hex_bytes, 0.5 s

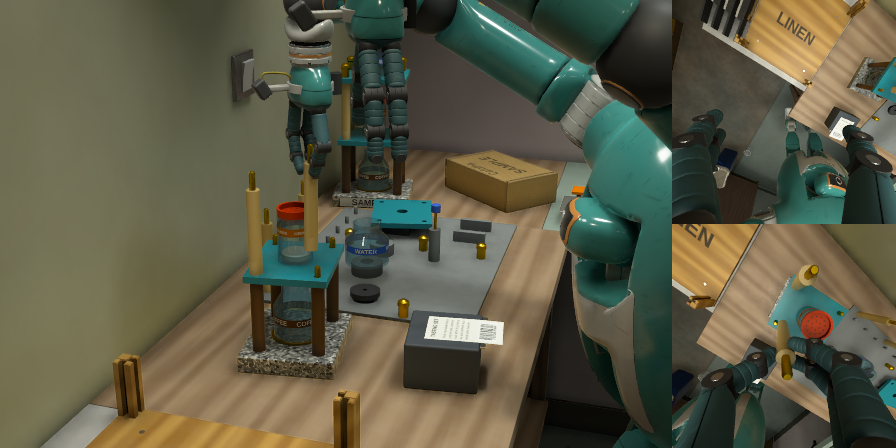R -40 378 1281, -1 100 0, -38 0 92, 10, tips 0 -15 145, 12 12 146, -12 12 146. L 35 233 919, 0 100 0, -16 0 99, 126, tips 0 75 145, 12 -74 147, -12 -74 147. Base. Camera 703, 0 34 94, 100 1 0

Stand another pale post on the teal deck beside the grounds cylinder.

7F97A1837800800800FFF800800800800800800800800800800800800800800800000800800800800800800800800800800800800
